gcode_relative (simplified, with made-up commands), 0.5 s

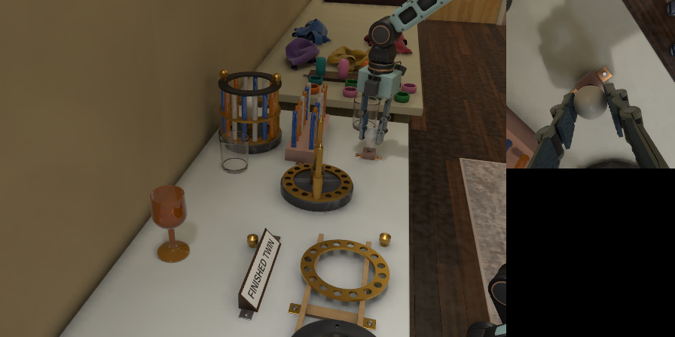R 590 -18 73, 0 0 -100, -100 0 0, 37. Base. Camera 98 1124 669, 54 -67 -51, -78 -62 0

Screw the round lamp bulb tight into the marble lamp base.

G91 G1 X-10.2 Y32.3 Z41.5 A0.4 B-0.1 C14.5 S36.1
